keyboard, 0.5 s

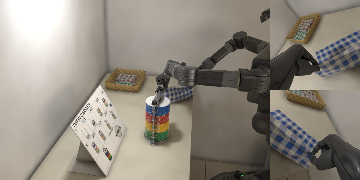R 390 881 1841, -8 99 -7, -62 0 79, 0, tips 16 39 123, 20 53 124, 6 45 63, -11 43 56, -22 42 51. L 197 828 1714, 9 99 6, 55 0 -84, 0, tips 15 -41 126, 17 -52 126, 6 -45 62, -11 -43 56, -22 -42 51. Base. Camera 954, 0 44 90, 100 0 0

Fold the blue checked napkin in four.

R> a10 f12 w13 e3 L> a24 f16 w36 e1
